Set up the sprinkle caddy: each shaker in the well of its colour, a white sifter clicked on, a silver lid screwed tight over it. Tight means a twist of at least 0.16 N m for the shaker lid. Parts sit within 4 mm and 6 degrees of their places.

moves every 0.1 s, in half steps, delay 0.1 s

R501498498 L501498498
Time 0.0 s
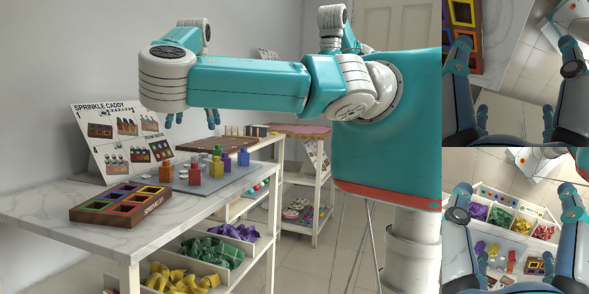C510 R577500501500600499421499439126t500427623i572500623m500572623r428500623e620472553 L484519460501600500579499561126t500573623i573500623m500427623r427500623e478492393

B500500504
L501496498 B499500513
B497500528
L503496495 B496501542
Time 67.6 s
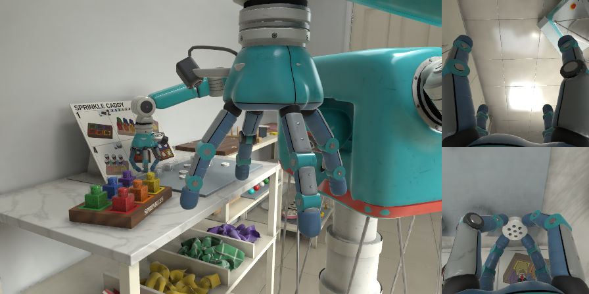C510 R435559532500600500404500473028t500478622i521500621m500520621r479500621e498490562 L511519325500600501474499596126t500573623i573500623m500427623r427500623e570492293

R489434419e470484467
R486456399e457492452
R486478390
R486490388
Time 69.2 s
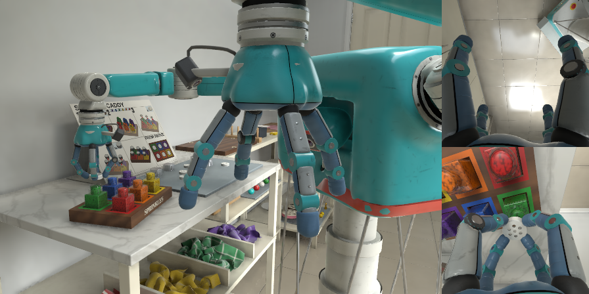C510 R421549454500600500404500473028t500478622i521500621m500520621r479500621e472493505 L511519324500600501474499596126t500573623i573500623m500427623r427500623e570491293

R500498500i492502497r508502497
Ri492502497r508502497
Ri492502497r508502497
R502500501i492502497r508502497
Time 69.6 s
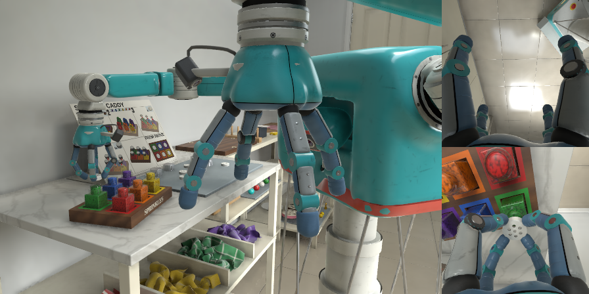C510 R421549454500600500404500473028t500478622i521500621m500520621r479500621e472493505 L510519324500600501474499596126t500573623i573500623m500427623r427500623e570491293

R502510501i492502497r508502497
R502518501i492502497r508502497
R502518501i492502497r508502497
R500516500i492502497r508502497
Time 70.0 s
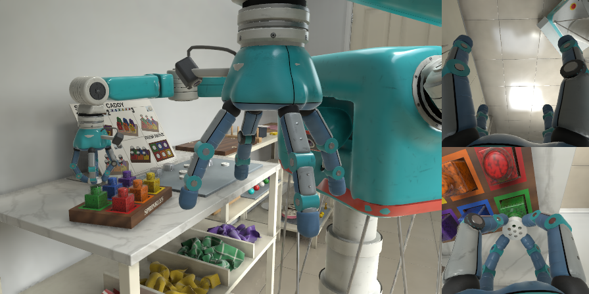C510 R421553454500600500404500473028t500478622i521500621m500520621r479500621e472495505 L510519325500600501474499596126t500573623i573500623m500427623r427500623e570491293

R500512500i492502497r508502497
R503512499i492502497r508502497
R504512500i492502497r508502497
R502512501i492502497r508502497
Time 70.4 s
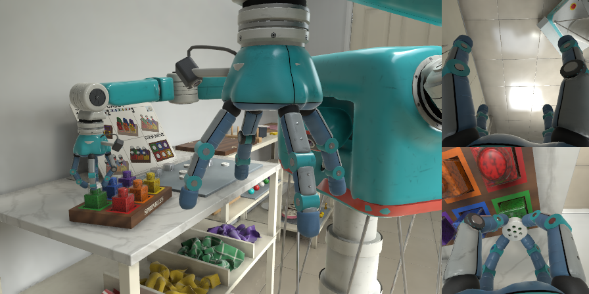C510 R421555454499600500404499473028t500479622i520500621m500520621r479500621e472497504 L511519325500600501474499596126t500573623i573500623m500427623r427500623e570491293

R502510501i493502497r508502497 L502498501
Ri493502497r508502497
Ri493502498m500492497r508502497
Ri493502498r508502497
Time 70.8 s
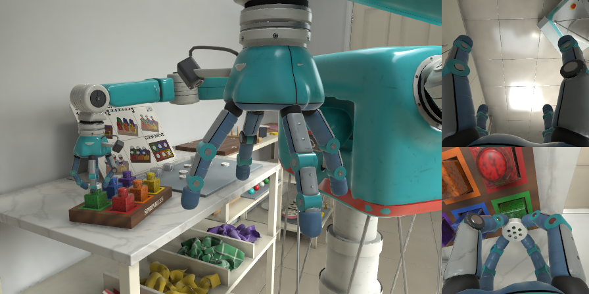C510 R421556454499600500404499473028t500479622i520500621m500520621r479500621e472497504 L511519325500600501474499596126t500573623i573500623m500427623r427500623e570491293

R502504501t500502499i496501499m500496499r504501499
R502496501t500499500i499500500m500499500r500500501
R502492501t500499500i501500500m500501500r499500500
R502490501t500497500i503500500m500503500r497500500
R503478504t500497500i503500500m500503500
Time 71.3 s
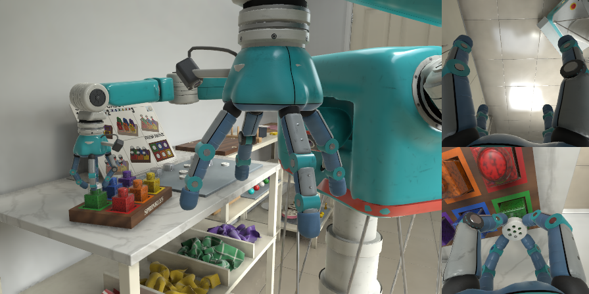C510 R421555454500600500404500473033t500476622i523500621m500522622r477500622e472496504 L511519325500600501474499596126t500573623i573500623m500427623r427500623e570491293

R505458507r497500500
R518452531t500498500i502500500m500503500
R536466567t500498501i503500501m500504501r497500501e506476590
R550484597t500498501i503500501m500504501r497500501e517478618
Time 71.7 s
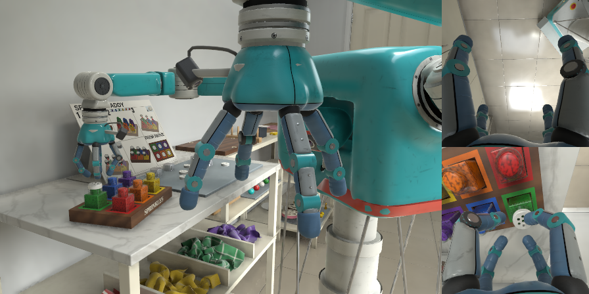C510 R426547464499600500404499473039t500473623i525500622m500526622r474500622e473492515 L511519325500600501474499596126t500573623i573500623m500427623r427500623e570492293

R559492610t500498501i503500501 L502496501
R564494614499500497500i503500501m500502501
R564500614t500499500
R561498615
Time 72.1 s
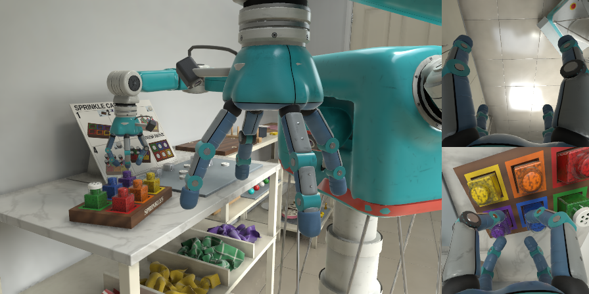C510 R440547488500600500404500473043t500472623i528500623m500528623r472500623e483489542 L511519325500600501474499596126t500573623i573500623m500427623r427500623e570491293

R560496613m500501500r499500500
R562496613
R562498613
R560500613
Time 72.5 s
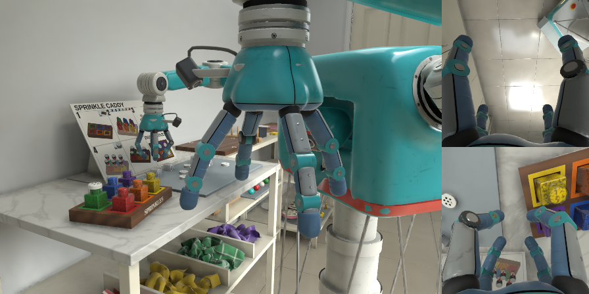C510 R452547510499600500404499473044t500472623i528500623m500529623r472500623e500483563 L511519325500600501474499596126t500573623i573500623m500427623r427500623e570491293

R560502613
R556514604
R548532588
R536542563499500497500
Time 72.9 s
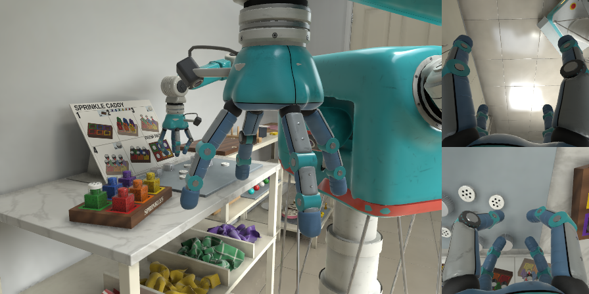C510 R465551532499600500404499473044t500472623i528500623m500529623r472500623e519476573 L511519325500600501474499596126t500573623i573500623m500427623r427500623e570491293

R519544534
R507532513
R503514504
hold
